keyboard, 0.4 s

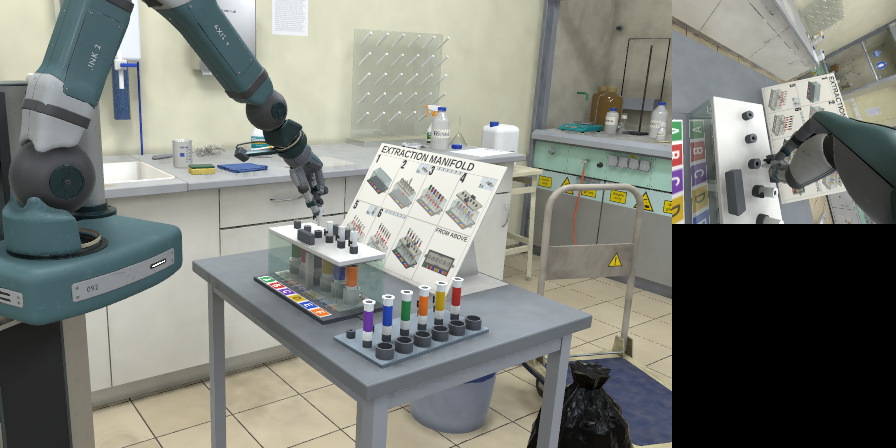R -28 287 1254, 32 94 -13, 38 0 93, 0, tips 15 35 124, 17 55 125, 6 45 62. Base. Camera 464, 1 25 97, 100 -3 0

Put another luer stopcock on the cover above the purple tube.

> f1 x1 thumb 1 -6 2 index -1 4 2 middle 0 0 3
